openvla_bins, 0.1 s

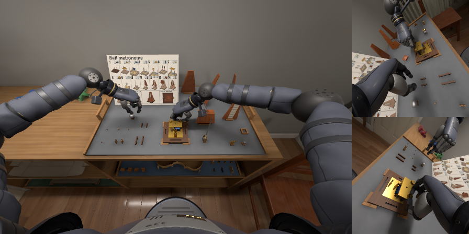R 23 23 647, 1 64 77, -99 -7 7, 3, tips 17 34 106, 18 59 107, 7 44 64, -10 41 57, -21 40 52. L -202 -27 601, 0 64 77, -97 20 -17, 7, tips 15 -31 124, 15 -63 125, 6 -44 74, -10 -40 66, -21 -39 60. Base. Head 0 50. Camera 1410, 0 -64 -77

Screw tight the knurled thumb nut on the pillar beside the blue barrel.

128 128 128 129 143 146 0 128 128 128 128 128 128 128 128 128 128 128 128 128 128 128 128 128 128 128 128 128 18 128 128 128 128 128 128 128 128 128 128 128 128 128 128 128 128 128 128 128 128
